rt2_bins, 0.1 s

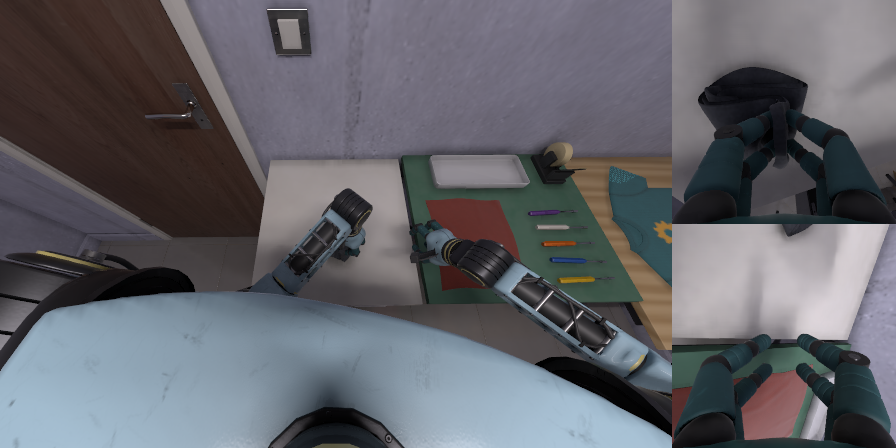R 393 -170 220, 51 27 -82, 72 39 57, 26, tips 19 -21 131, 19 21 131, -19 21 131, -19 -21 131. L 351 28 169, 1 0 -100, -30 -96 0, 1, tips 19 7 131, 19 -10 132, -19 -9 132, -19 8 131. Base. Camera 113 11 799, 43 9 -90, 21 -98 0

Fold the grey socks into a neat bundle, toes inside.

0 128 130 128 128 126 132 193 128 128 128 128 128 128 128 128 128 128 128 128 127 125 128 128 128 128 255 128 133 130 128 121 131 128 122 130 128 135 131 128 128 128
